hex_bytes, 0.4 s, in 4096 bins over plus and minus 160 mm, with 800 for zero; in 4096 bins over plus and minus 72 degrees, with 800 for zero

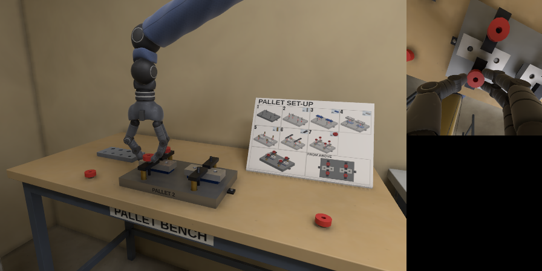R -179 275 770, 0 100 -1, 100 0 -6, 28, tips 0 -25 176, 15 26 178, -15 24 178. Base. Camera 1239, 0 26 97, 100 -1 0

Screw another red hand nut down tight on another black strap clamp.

8108037FD7FF80ACA0EAD80080F7F5800800800800800800800800800
